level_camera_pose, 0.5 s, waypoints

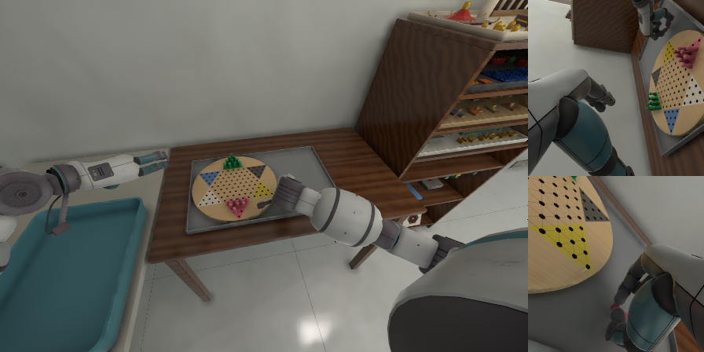R 111 658 500, 30 95 11, -6 -10 99, 0, tips 24 44 133, 27 71 135, 9 56 79. L -372 419 422, -11 66 75, -92 22 -32, 119, tips 21 14 152, 30 -130 154, 6 -130 154. Base. Camera 684, 0 72 69, 100 0 0
R528664375530595511494490599000t500500500i500500500m500500500 L407605355489566575408522468119t500500500i500500500m500500500 B500500500

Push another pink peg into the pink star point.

R528668375529595511494490599000t501505498i501495497m500500499 L407604355490566575408522468119
